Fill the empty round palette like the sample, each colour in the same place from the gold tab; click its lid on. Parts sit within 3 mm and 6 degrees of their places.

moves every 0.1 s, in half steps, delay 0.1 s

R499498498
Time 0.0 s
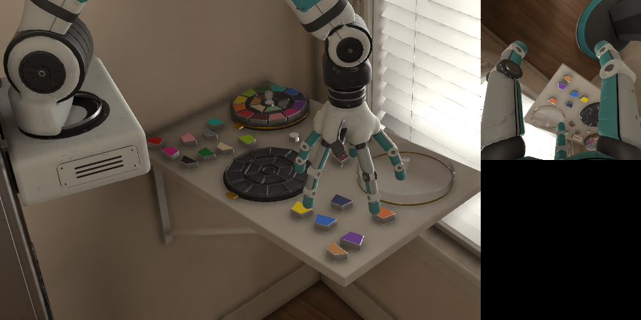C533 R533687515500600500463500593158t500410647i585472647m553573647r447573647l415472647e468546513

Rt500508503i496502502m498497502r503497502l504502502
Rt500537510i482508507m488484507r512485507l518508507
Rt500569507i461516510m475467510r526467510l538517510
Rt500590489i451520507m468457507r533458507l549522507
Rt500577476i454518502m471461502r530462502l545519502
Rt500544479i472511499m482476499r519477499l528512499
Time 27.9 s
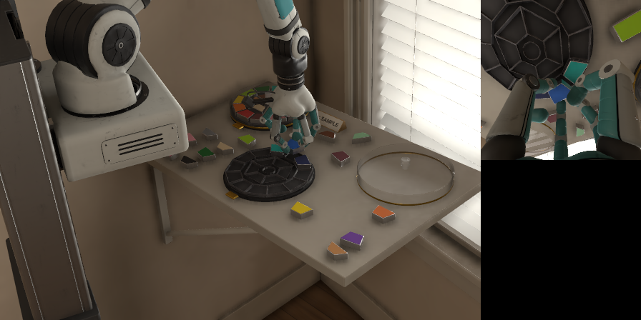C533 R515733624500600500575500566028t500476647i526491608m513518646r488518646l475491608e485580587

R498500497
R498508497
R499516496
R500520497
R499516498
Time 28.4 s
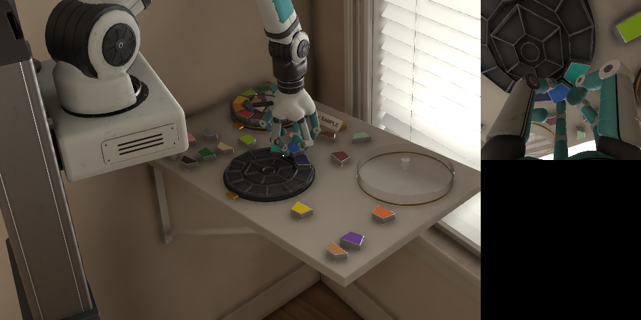C533 R514735624500600500575500566028t500476647i526491608m513518646r488518646l475491608e485582588

hold
hold
hold
Rt500490499m504505499r496505499
Rt500492498
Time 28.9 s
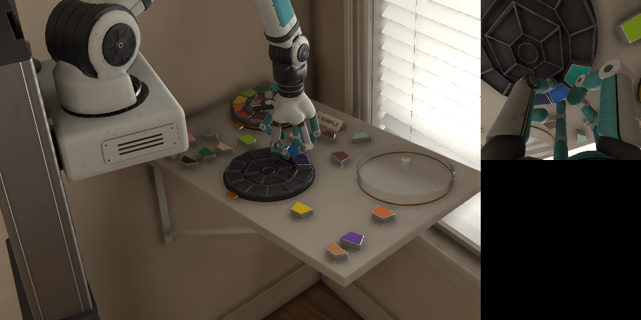C533 R514738624500600500575500566029t500476647i526491608m513518646r488518646l475491608e486584588

Rt500492497
Rt500497500m503505501r497505501
Rt500501502m501502501r498502501
Rt500503502r499501501
Rt500504501m500499501
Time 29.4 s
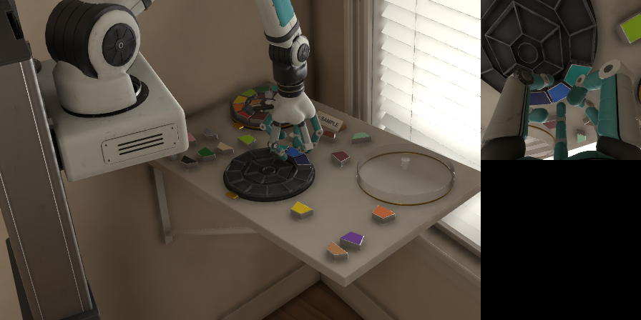C533 R514738624500600500575500566044t500468646i526491608m517524646r483524646l475491608e486584588

Rr500499501
hold
hold
R500478497
R496460498
R483464500500502500500
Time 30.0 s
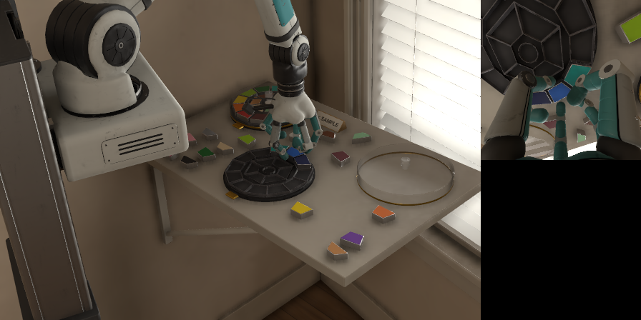C533 R515736624500600500575500566041t500471647i526491608m517523646r483523647l475491608e485582588

R465482503500504500500
R440494509500508500500
R419498515500510500500
R400498519500512500500
R388498520500512500500
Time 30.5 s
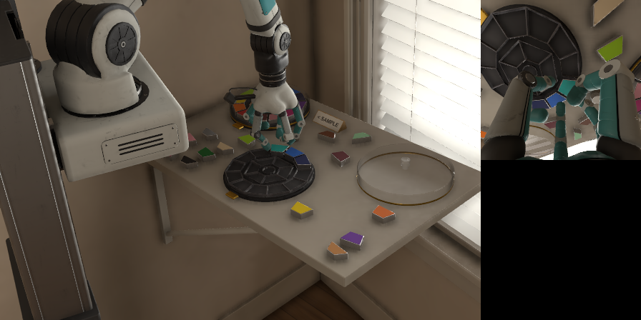C533 R502732626500600500579500562041t500471647i526491608m517523646r483523647l475491608e478577590

R384498521500510500500
R387498519501510502500
R399502518501508502500
R412506515501506502500
R433514510500506500500
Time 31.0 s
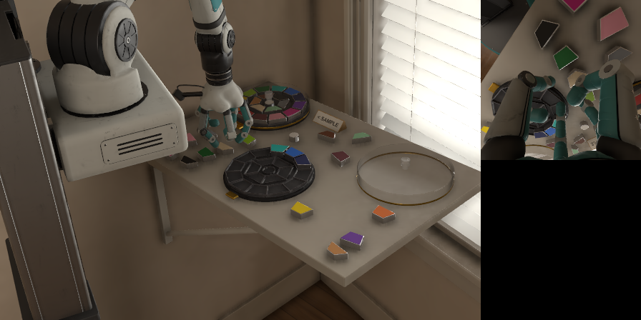C533 R473732633501600500584500554041t500471647i526491608m517523646r483523647l475491608e460574597

R458516506
R480512503
R494504499501500502500
R500498497
hold
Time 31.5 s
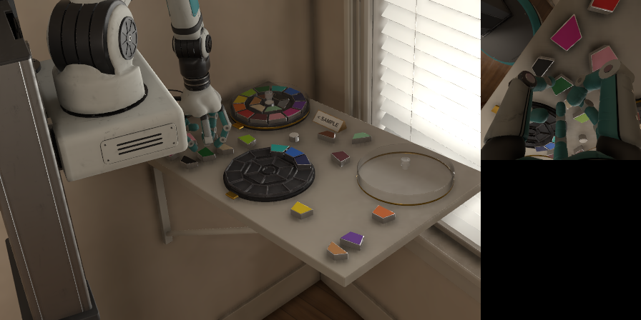C533 R462735635501600500586500552041t500471647i526491608m517523646r483523647l475491608e454577601

R499500498
R499512498
R499524496
R499528496500498500500
R499524498
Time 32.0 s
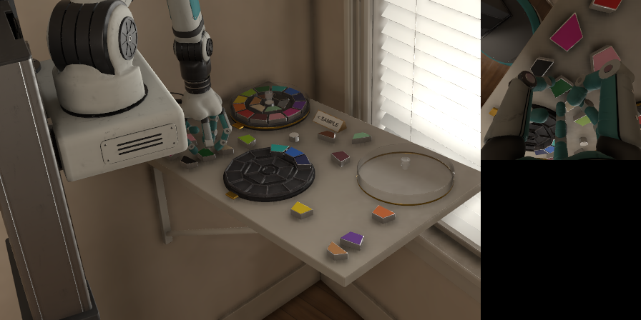C533 R463737635500600500586500552041t500471647i526491608m517523646r483523647l475491608e454579602

R499512498
hold
hold
Rt500506500m496495500r504495500
hold
hold
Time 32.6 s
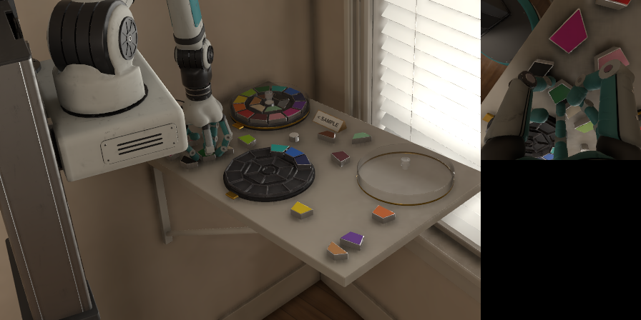C533 R463741635500600500585500552040t500472647i526491608m517523646r483523647l475491608e455582603

Rt500503500
Rt500504499m498497499r502497499
Rt500506498m497496499r503495498
Rt500507497m497495499r503494497
Rt500507497m497494498r504493497
Rt500508496m497493497r504493496
Rt500509495m497493496r504492496
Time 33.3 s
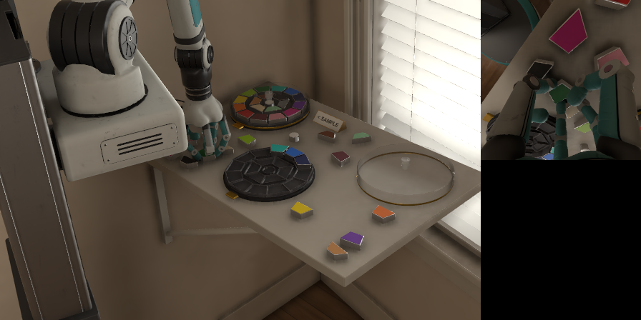C533 R463741635500600500585500552030t500477647i526491608m513519647r487519647l475491608e455582603

hold
hold
R499478498
R500456497500498500500
R512448496500488500500
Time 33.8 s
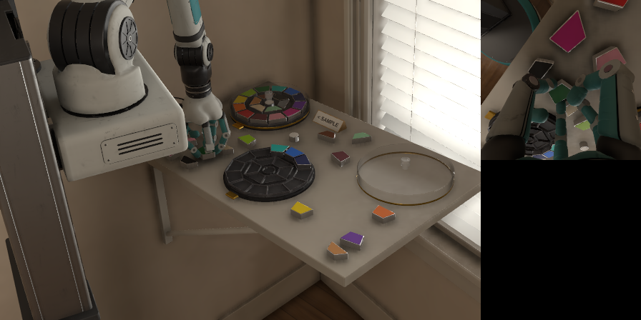C533 R463740635500600500585500552029t500477647i526491608m513518647r487518647l475491608e454581603

R528454494500472500500
R550470490500448500500
R567484490500430500500
R576494489500420500500
R578498487500416500500
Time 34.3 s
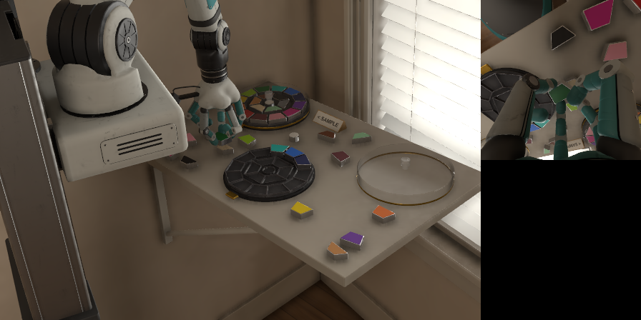C533 R475730633500600500555500583029t500477647i526491608m513518647r487518647l475491608e460573597

R577500486500416500500
R573500488500420500500
R560506491500434500500
R542514494502452499500
R521514495500472497500
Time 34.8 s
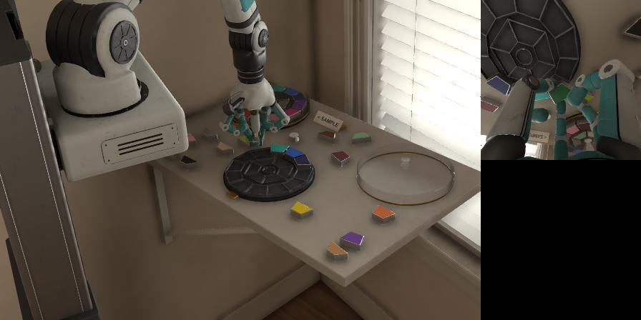C533 R494732631499600500489500599029t500477647i526491608m513518647r487518647l475491608e472576593

hold
hold
R499498496
hold
R500504497
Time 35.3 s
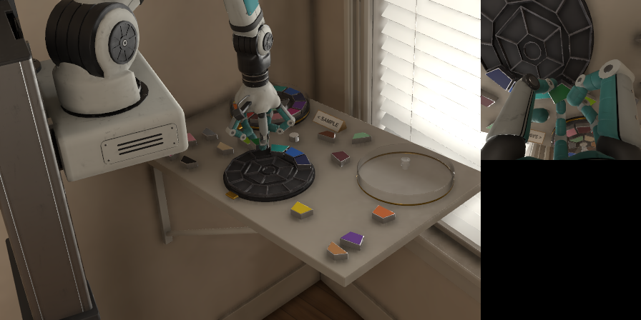C533 R496733630500600500481500598029t500477647i526491608m513518647r487518647l475491608e474578593

R499514498
R499520498
R499518498
R499510498
hold
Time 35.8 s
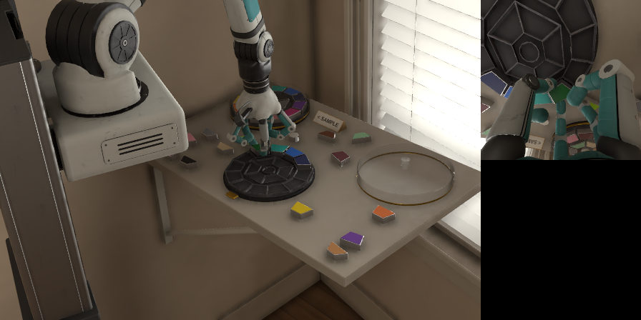C533 R496738630500600500481500598029t500477647i526491608m513518647r487518647l475491608e475581594

hold
Rt500499500m502502500r498502500
Rt500492500m504505499r496505499
Rt500489499
Rm504505499r496505499
Rt500499500m502503501r498503501
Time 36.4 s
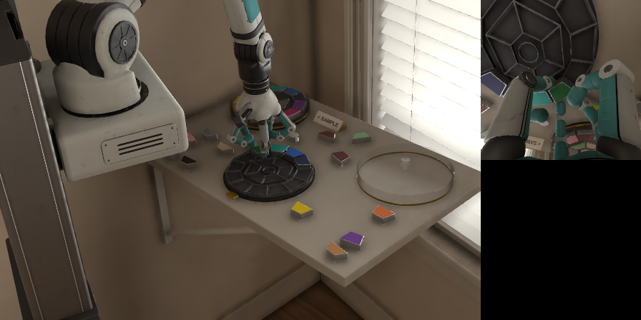C533 R496738630500600500481500598039t500470646i526491608m516521646r484522646l475491608e475581595

Rt500504501m500501501r500501501
Rt500505501
Rm499499500r501499500
hold
Rr500499500
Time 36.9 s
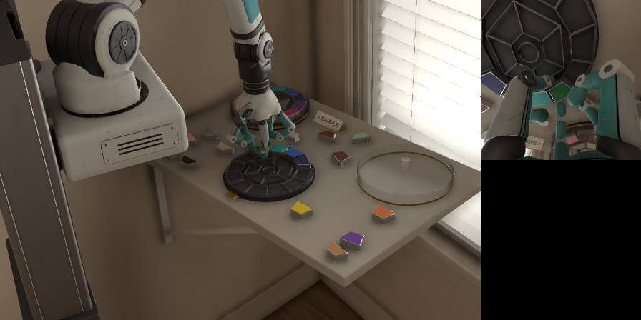C533 R496738630500600500481500598043t500471647i526491608m517524646r483524646l475491608e475581595

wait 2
R499478498
R496460498500502500500
R485464503500510500500
R471482511500524500500
R449494525500542500500
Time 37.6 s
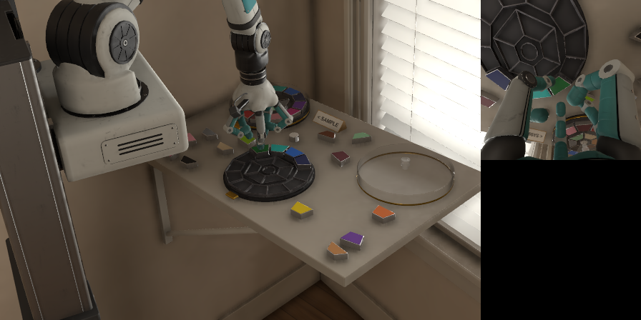C533 R493732631500600500487500599041t500471647i526491608m517524646r483523646l475491608e473577593

R429498535500558500500
R415498540501570502500
R408498543501576502500
R404498546500580500500
R404498546500580500500
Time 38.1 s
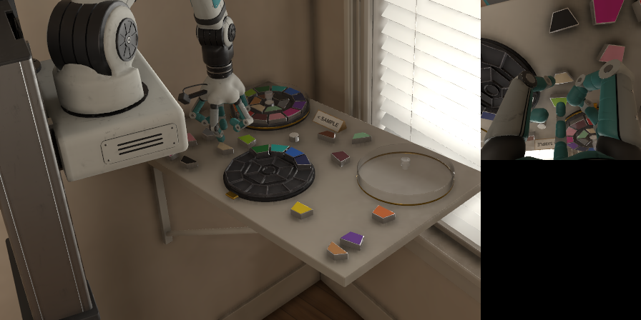C533 R473732642500600500545500589041t500471647i526491608m517524646r483523646l475491608e461577599

R412500542501576502500
R422506535501568502500
R440512527501552502500
R459516518501536502500
R479512508500520500500
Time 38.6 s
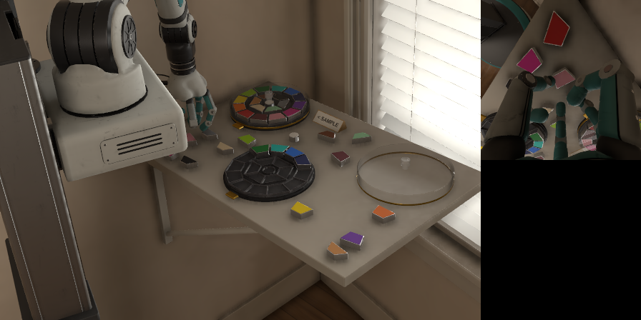C533 R452734653500600500588500548041t500471647i526491608m517524646r483523646l475491608e446580604

hold
hold
hold
R500514497
R499528498
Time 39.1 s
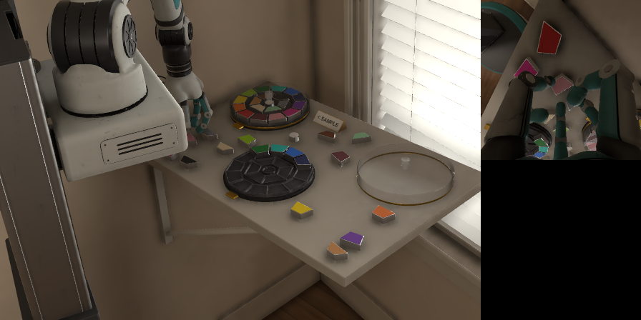C533 R451735654500600500590500543041t500471647i526491608m517524646r483523646l475491608e445582605

R499530498
R499522498503500500500
R499512496
hold
hold
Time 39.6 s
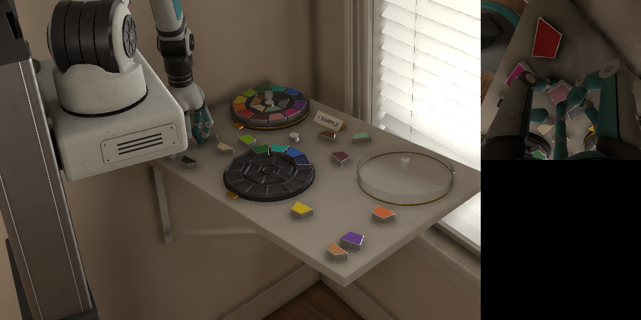C533 R451742654500600500590500543041t500471647i526491608m517524646r483523646l475491608e445587608

Rt500506500m496495500r504495500
hold
Rr503496500
Rt500503500
Rt500504499m499496500r502497499
Rt500505498m499495499r503495499
Rt500506497m498494499r503494499
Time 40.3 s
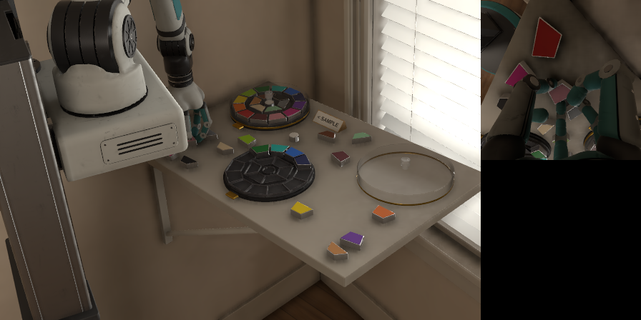C533 R451742654500600500590500543031t500476648i526491608m514519647r486519647l475491608e445587608

Rt500507496m498493498r503493498
Rt500508495m497493497r503493497
Rt500509495m497493496r503493496
hold
hold
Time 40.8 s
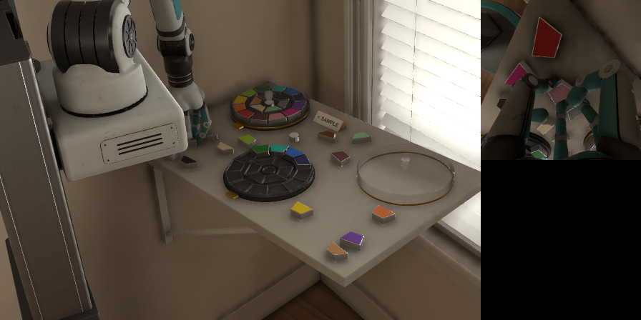C533 R451742654500600500590500543029t500476646i526491608m513518647r487518647l475491608e445587608

R499478498
R502456496
R512448486500508500500
R522454469500520500500
R540466450500536500500
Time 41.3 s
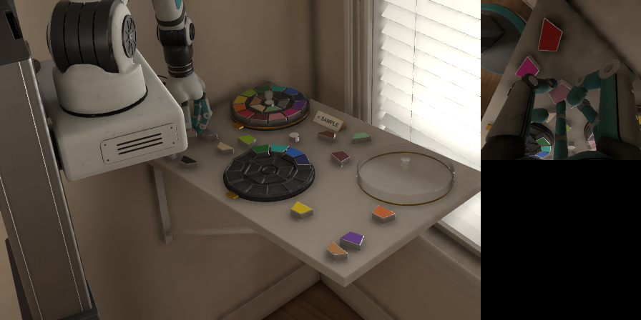C533 R452733652500600501592500539029t500476646i526491608m513518647r487518647l475491608e446581605

R556480431500550500500
R568490417500562500500
R574496408500570500500
R579498405500576500500
R578498403497578500500
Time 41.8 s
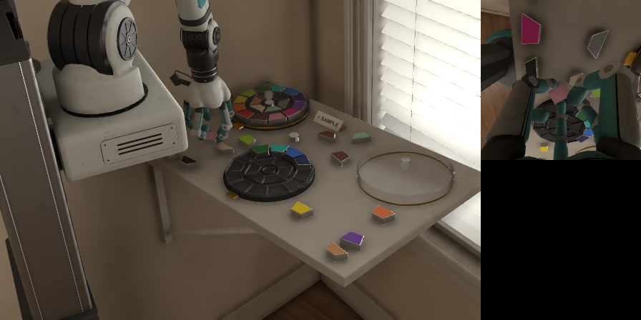C533 R469730631500600501599500486029t500476646i526491608m513518647r487518647l475491608e456572597

R578498403497578500500
R578498403499578498500
R579498405499580498500
R576500407500582500500
R569502415500576500500
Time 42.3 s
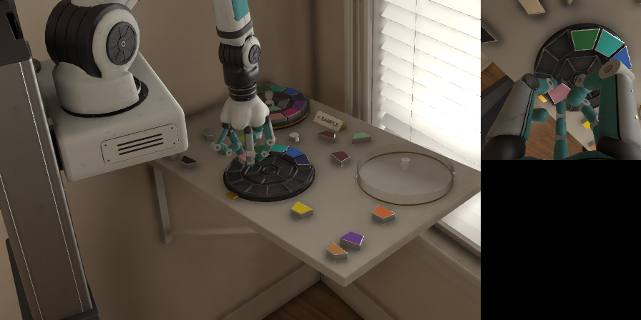C533 R491730605500600500562500422029t500476646i526491608m513518647r487518647l475491608e474568586

R559506425499564498500
R544514445499546498500
R528518464499530498500
R513512483499516498500
R502502493
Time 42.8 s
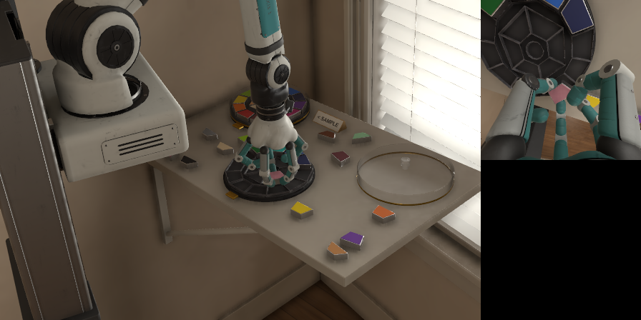C533 R503733590500600500520500402029t500476646i526491608m513518647r487518647l475491608e488570576

hold
hold
R499508498
R500518500
R499520498
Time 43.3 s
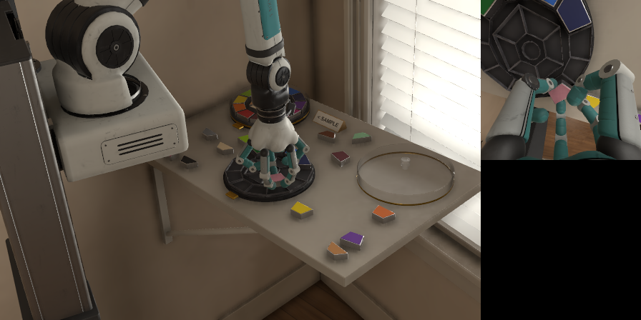C533 R503735590500600500519500402029t500476646i526491608m513518647r487518647l475491608e489571576

R499514498
R499508498
hold
hold
hold
Rt500493500m504505499r496505499
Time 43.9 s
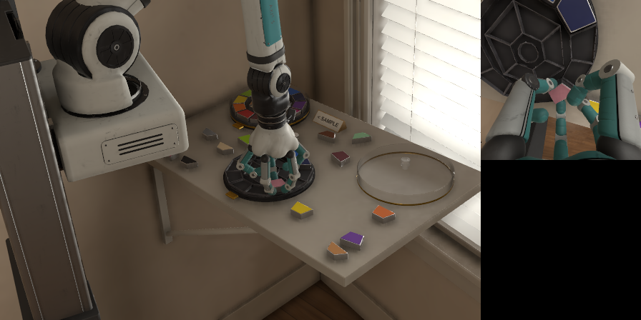C533 R503738590500600500519500402029t500476646i526491608m513518647r487518647l475491608e490575578

Rt500489500
Rt500490499
Rt500496500m503504501r497504501
Rt500503500m501502501r499502501
Rt500505501m500501501r500500501
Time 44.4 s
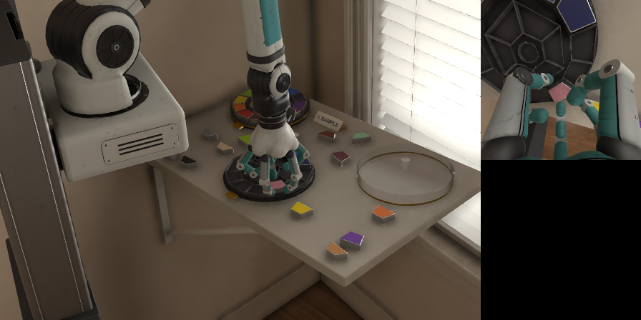C533 R503738590500600500519500402045t500467646i526491608m517523646r483523646l475491608e490575578

Rm499500500
hold
hold
R499476496
R501458494500502500500
R508466487500506500500
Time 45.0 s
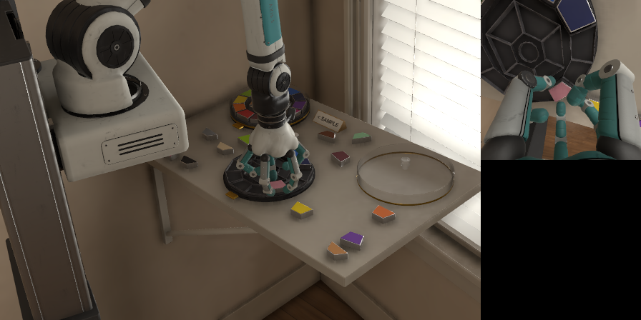C533 R503736590500600500519500402041t500471647i526491608m517524646r483523647l475491608e489573577

R518484474501512502500
R535494457501522502500
R548498440500532500500
R555498427500538500500
R561498418500542500500
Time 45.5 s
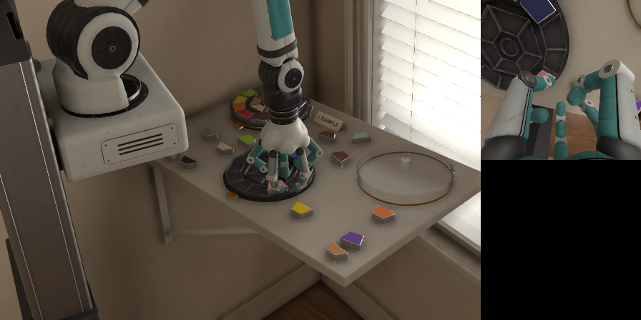C533 R510732582500600500503500400041t500471647i526491608m517524646r483523647l475491608e493569569

R564498415499544498500
R564500415499542498500
R566498417499540498500
R566498417500540500500
R559502425500536500500
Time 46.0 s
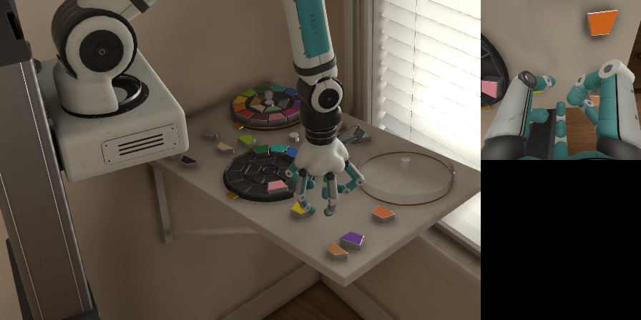C533 R526732562500600500468500405041t500471647i526491608m517524646r483523647l475491608e503570550

R550508436499530498500
R536514454499520498500
R522516469499514498500
R508512484
hold
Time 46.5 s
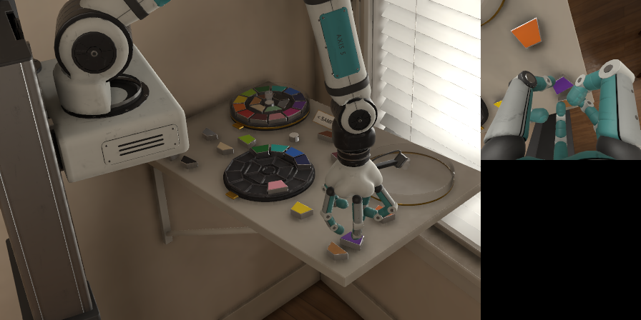C533 R539734544500600500442500418041t500471647i526491608m517524646r483523647l475491608e509574539

hold
hold
hold
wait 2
R498498501
hold
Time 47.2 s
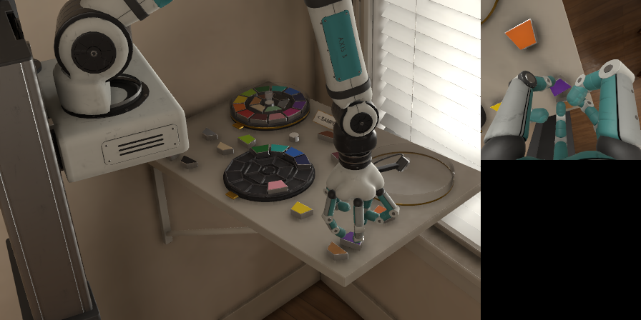C533 R540735544500600500442500419041t500471647i526491608m517524646r483523647l475491608e510575539

hold
hold
R499514498
R499528496
R498532497
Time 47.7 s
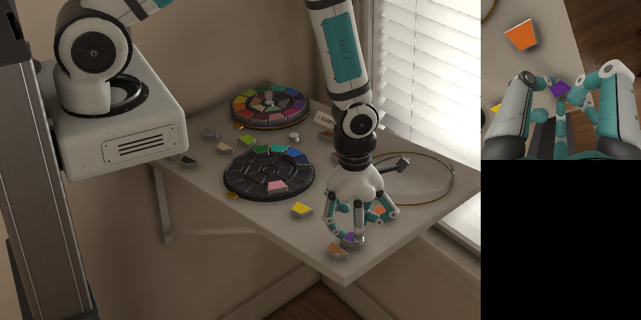C533 R540736544500600500442500419041t500471647i526491608m517524646r483523647l475491608e510576539

R499524498
R497512500
R499502498
hold
Rr499501500
